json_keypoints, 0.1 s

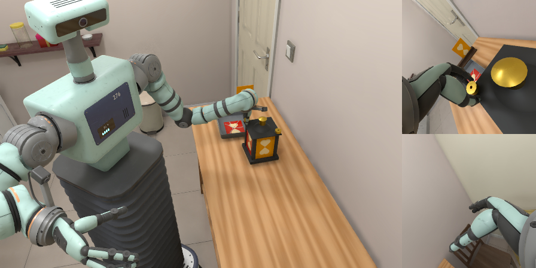R 447 -341 581, 61 74 -27, 77 -63 0, 81, tips 13 -10 103, 18 89 104, 3 90 105. L 308 542 177, 0 0 -100, 46 -89 0, 34, tips 12 -16 104, 20 -62 105, 5 -62 105. Base. Camera 709 -501 1008, -41 65 -63, 87 49 -6
{"right": {"points": [373.4, -430.4, 613.0, 408.0, -309.1, 580.9, 485.8, -372.9, 581.4], "thumb": [12.6, -10.3, 103.3], "index": [17.8, 89.0, 104.3], "middle": [3.4, 89.6, 105.3]}, "left": {"points": [308.0, 541.9, 296.5, 320.7, 518.5, 176.5, 296.1, 566.1, 176.6], "thumb": [12.4, -16.0, 104.3], "index": [20.0, -62.3, 105.2], "middle": [4.9, -62.2, 105.1]}, "base": [0.0, 0.0, 0.000]}

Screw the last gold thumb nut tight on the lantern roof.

{"right": {"points": [373.3, -430.3, 613.0, 407.9, -309.1, 580.9, 485.7, -372.9, 581.5]}, "left": {"points": [308.1, 541.8, 296.4, 320.1, 519.9, 176.4, 297.1, 564.6, 176.5], "thumb": [12.4, -19.0, 104.3], "index": [20.0, -60.3, 105.2], "middle": [5.9, -60.2, 105.1]}, "base": [0.1, -0.1, 0.000]}
